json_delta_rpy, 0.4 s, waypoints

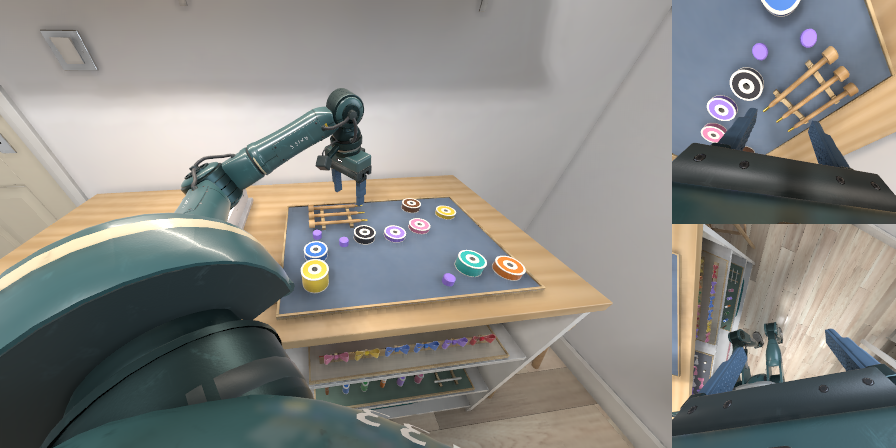R 379 -295 1107, 0 0 -100, 0 -100 0, 110. L 453 433 895, 15 6 -99, 0 100 6, 72. Base. Head 49 37. Camera 87 65 1184, 53 60 -60, 75 -66 0

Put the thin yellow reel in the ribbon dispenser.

{"right": {"position": {"x": 0.0, "y": 0.1, "z": 0.0}}, "left": {"position": {"x": 136.5, "y": -81.7, "z": -12.3}, "rotation": {"roll": -2.2, "pitch": -20.0, "yaw": 12.5}}, "base": {"forward": -0.1, "left": -0.1, "turn_left": 0.0}}
